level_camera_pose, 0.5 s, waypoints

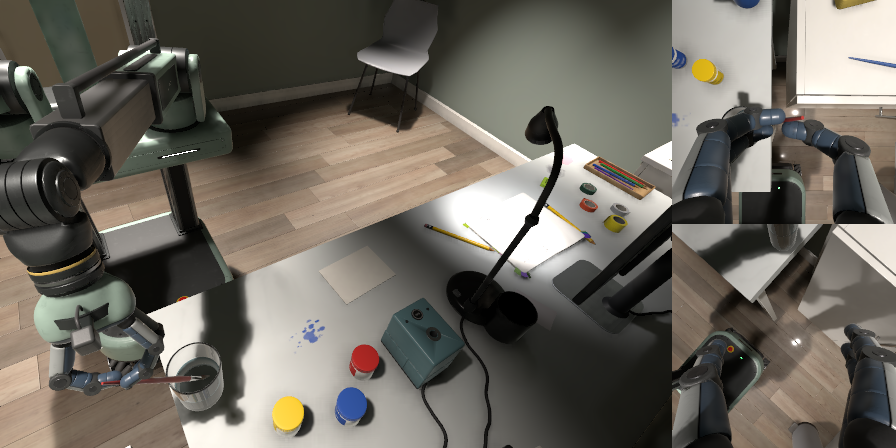R -423 463 300, 42 90 -10, -21 -1 -98, 126, tips 0 -75 146, 12 74 147, -12 74 147. L -203 472 171, 22 91 -34, -86 1 -51, 2, tips 0 6 129, 12 -7 132, -12 -19 140. Camera 1392, 9 70 71, 99 -12 0
R394616325542590490479499402126t500500500i500500500m500500500 L449618293522591466414501449002t500500500i500500500m500500500

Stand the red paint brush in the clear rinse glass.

L449618293520591465414499449028t500518501i500483498m500488494
